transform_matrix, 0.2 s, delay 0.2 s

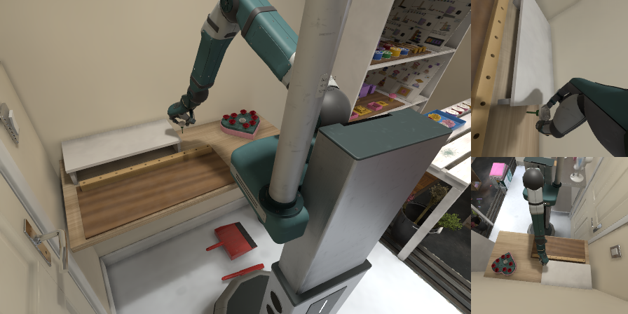R 638 200 151, 35 -28 -89, 63 78 0, 18, tips 16 23 124, 16 68 125, 6 43 69. Base. Camera -331 417 734, 70 -36 -61, -41 -91 6
matrix: -0.693 0.631 0.349 0.638 0.563 0.776 -0.284 0.200 -0.450 -0.001 -0.893 0.151; gripper: 0.018; thumb: 0.016 0.023 0.124; index: 0.016 0.068 0.125; middle: 0.006 0.043 0.069
base: 0.000 0.000 0.000

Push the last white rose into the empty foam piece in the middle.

matrix: -0.559 0.781 0.280 0.677 0.696 0.625 -0.354 0.072 -0.451 -0.003 -0.892 0.151; gripper: 0.015; thumb: 0.016 0.025 0.124; index: 0.015 0.067 0.125; middle: 0.006 0.043 0.070
